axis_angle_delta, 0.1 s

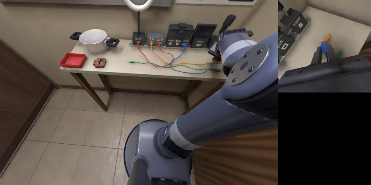R 489 -254 856, 48 -47 -74, -70 -71 0, 20. Base. Camera 8 159 1228, 51 4 -86, 8 -100 0

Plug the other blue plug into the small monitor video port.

position: 1.8 1.5 0.1; rotation: 0.00 0.00 1.00 8.5; gripper: 0.0
